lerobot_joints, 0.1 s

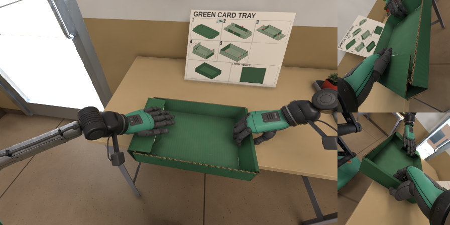R joints 34 45 -27 98 89 -82 -63, 454 -176 828, -1 9 -100, 0 100 9, 19, tips 16 38 122, 21 72 126, 4 72 125, -12 73 121, -28 74 109. L joints 21 63 -37 127 46 -43 -2, 440 154 813, 25 1 -97, -60 78 -15, 28, tips 49 -105 74, 27 -144 97, 4 -153 102, -17 -145 97, -40 -123 84. Torso joints 233. Base. Head 10 40. Camera 140 15 1282, 66 14 -74, 18 -98 -2
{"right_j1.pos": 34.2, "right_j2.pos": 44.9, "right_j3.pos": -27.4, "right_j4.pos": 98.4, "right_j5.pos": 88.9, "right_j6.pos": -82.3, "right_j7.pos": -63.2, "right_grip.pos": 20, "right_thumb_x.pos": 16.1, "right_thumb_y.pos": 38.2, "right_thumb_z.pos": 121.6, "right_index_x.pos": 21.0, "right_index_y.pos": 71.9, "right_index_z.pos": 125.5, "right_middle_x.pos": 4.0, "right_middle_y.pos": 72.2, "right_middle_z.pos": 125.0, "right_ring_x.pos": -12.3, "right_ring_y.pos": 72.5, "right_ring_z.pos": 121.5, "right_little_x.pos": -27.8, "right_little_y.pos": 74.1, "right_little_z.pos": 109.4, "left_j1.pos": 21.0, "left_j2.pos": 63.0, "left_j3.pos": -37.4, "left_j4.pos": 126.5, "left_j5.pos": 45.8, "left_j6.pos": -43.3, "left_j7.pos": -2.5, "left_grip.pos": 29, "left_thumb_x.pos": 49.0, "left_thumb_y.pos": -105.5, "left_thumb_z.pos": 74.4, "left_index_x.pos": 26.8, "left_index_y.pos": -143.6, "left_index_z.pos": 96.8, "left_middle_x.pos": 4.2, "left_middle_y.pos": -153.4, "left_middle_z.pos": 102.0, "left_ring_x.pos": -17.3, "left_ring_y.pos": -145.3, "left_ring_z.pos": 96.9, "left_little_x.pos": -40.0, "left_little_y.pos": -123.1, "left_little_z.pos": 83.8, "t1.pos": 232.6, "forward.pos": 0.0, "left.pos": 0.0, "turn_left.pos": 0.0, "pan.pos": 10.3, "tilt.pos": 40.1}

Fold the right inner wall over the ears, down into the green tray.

{"right_j1.pos": 34.2, "right_j2.pos": 44.9, "right_j3.pos": -27.4, "right_j4.pos": 98.4, "right_j5.pos": 88.8, "right_j6.pos": -82.4, "right_j7.pos": -63.2, "right_grip.pos": 4, "right_thumb_x.pos": 17.6, "right_thumb_y.pos": 50.4, "right_thumb_z.pos": 116.6, "right_index_x.pos": 21.0, "right_index_y.pos": 57.2, "right_index_z.pos": 122.0, "right_middle_x.pos": 3.9, "right_middle_y.pos": 65.0, "right_middle_z.pos": 123.5, "right_ring_x.pos": -12.2, "right_ring_y.pos": 70.2, "right_ring_z.pos": 121.2, "right_little_x.pos": -27.8, "right_little_y.pos": 74.0, "right_little_z.pos": 109.4, "left_j1.pos": 21.1, "left_j2.pos": 62.8, "left_j3.pos": -37.3, "left_j4.pos": 126.6, "left_j5.pos": 45.5, "left_j6.pos": -43.3, "left_j7.pos": -2.5, "left_grip.pos": 31, "left_thumb_x.pos": 52.2, "left_thumb_y.pos": -103.4, "left_thumb_z.pos": 76.3, "left_index_x.pos": 26.4, "left_index_y.pos": -143.1, "left_index_z.pos": 96.7, "left_middle_x.pos": 3.9, "left_middle_y.pos": -153.0, "left_middle_z.pos": 102.2, "left_ring_x.pos": -17.6, "left_ring_y.pos": -144.6, "left_ring_z.pos": 97.6, "left_little_x.pos": -40.9, "left_little_y.pos": -122.9, "left_little_z.pos": 85.2, "t1.pos": 232.2, "forward.pos": -0.1, "left.pos": 0.0, "turn_left.pos": 0.0, "pan.pos": 10.2, "tilt.pos": 40.0}
